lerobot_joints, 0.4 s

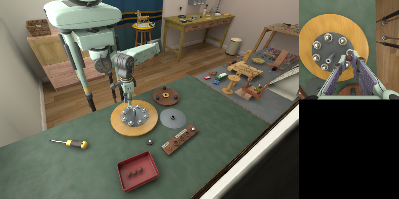R joints -73 101 70 135 68 96 36, 542 16 85, 0 0 -100, -98 19 0, 16. Torso joints 599. Base. Camera 1083 -218 619, -61 43 -67, 56 83 2
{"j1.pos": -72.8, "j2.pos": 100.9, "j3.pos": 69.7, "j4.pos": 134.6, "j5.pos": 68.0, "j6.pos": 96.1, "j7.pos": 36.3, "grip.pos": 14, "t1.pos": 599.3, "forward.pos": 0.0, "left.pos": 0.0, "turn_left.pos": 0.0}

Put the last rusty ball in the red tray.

{"j1.pos": -64.8, "j2.pos": 103.8, "j3.pos": 70.8, "j4.pos": 123.4, "j5.pos": 67.7, "j6.pos": 97.7, "j7.pos": 38.8, "grip.pos": 8, "t1.pos": 599.3, "forward.pos": 0.1, "left.pos": 0.0, "turn_left.pos": 0.0}
